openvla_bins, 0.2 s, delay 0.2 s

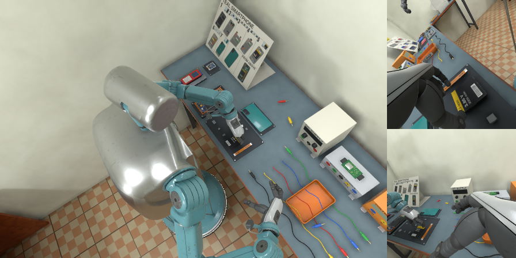R 240 234 967, -33 -34 88, 84 -54 10, 96, tips 15 -12 123, 21 106 124, 4 106 125. L 208 41 1283, 18 43 88, -52 -72 46, 41, tips 15 -8 117, 15 -85 117, 7 -44 74. Base. Camera 1224, -17 -43 -88

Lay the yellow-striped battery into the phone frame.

128 128 128 128 128 128 255 128 128 128 128 128 128 128 128 128 129 129 130 128 128 128 108 128 128 128 128 128 128 128 128 128 128 128 128
